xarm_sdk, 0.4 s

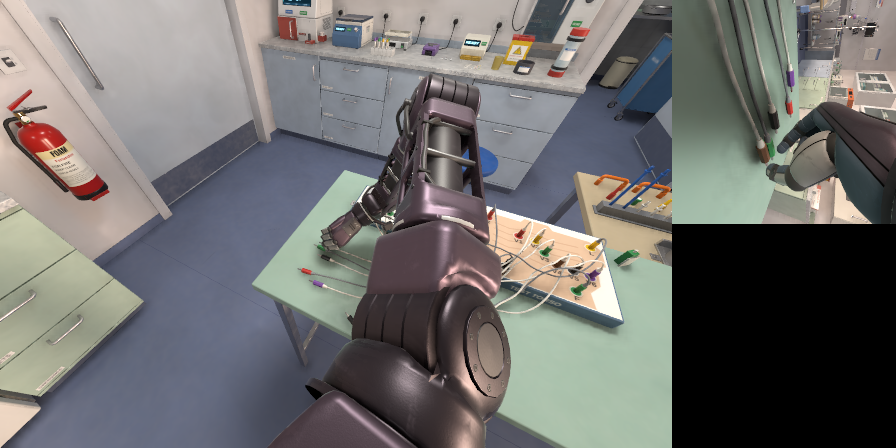R 349 -410 877, 71 6 -71, -9 100 0, 7, tips 13 25 104, 13 53 105, 6 37 62, -8 33 55, -18 33 50. Base. Head -56 48. Camera 93 -69 1414, 37 -56 -74, -83 -55 0
arm.set_servo_cartesian([349.1, -410.3, 877.2, -179.9, 45.1, -175.0])
arm.set_gripper_position(73)
arm.move_thumb(12.8, 25.4, 104.0)
arm.move_index(12.9, 53.3, 104.8)
arm.move_middle(5.6, 36.6, 62.1)
arm.move_ring(-8.1, 33.3, 55.3)
arm.move_little(-18.2, 32.5, 50.1)
base.move(0.0, 0.0, 0.0)
head.move(-56.5, 47.6)

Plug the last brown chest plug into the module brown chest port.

arm.set_servo_cartesian([350.9, -414.7, 858.4, -180.0, 45.1, -174.1])
arm.set_gripper_position(0)
arm.move_thumb(13.8, 33.2, 102.9)
arm.move_index(14.1, 46.2, 103.6)
arm.move_middle(5.6, 36.6, 59.1)
arm.move_ring(-8.1, 33.3, 53.3)
arm.move_little(-17.6, 32.5, 47.9)
base.move(-0.2, -0.1, 0.0)
